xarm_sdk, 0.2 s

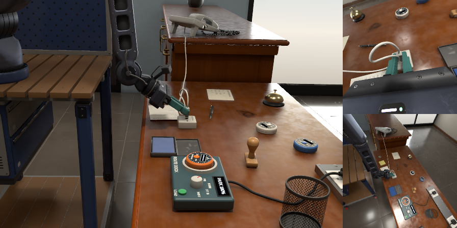R 343 591 797, 0 83 -56, 100 0 0, 14. Camera 1463 494 1209, -93 4 -36, 4 100 3
arm.set_servo_cartesian([342.5, 591.4, 797.1, -179.6, -55.8, 89.6])
arm.set_gripper_position(106)

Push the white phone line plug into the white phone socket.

arm.set_servo_cartesian([342.5, 591.4, 793.9, -179.6, -55.8, 89.6])
arm.set_gripper_position(1)
